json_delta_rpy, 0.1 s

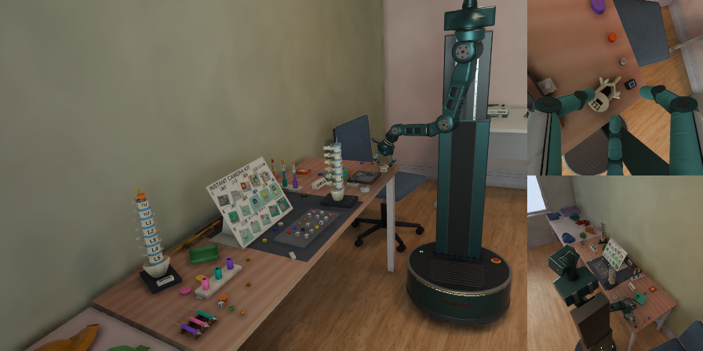R -126 -397 62, -54 -8 -84, -43 88 19, 62, tips 0 -43 152, 43 25 152, -23 13 152. Base. Camera 2145 -4 841, -83 -44 -33, -43 90 -12

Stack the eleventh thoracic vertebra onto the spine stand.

{"arm": {"position": {"x": -0.2, "y": -0.2, "z": -8.2}}}
